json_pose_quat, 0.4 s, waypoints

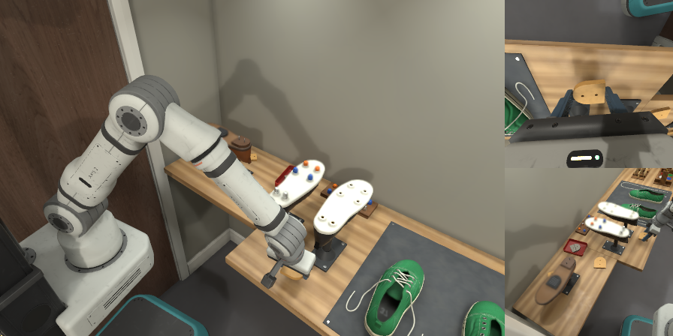R 269 -516 57, 34 -2 -94, 7 100 1, 59. Camera -224 -668 778, 70 39 -60, 48 -88 -1
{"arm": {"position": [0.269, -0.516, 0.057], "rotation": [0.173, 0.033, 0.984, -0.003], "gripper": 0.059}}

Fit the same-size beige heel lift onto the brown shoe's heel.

{"arm": {"position": [0.304, -0.480, 0.186], "rotation": [0.172, 0.040, 0.984, -0.002], "gripper": 0.050}}
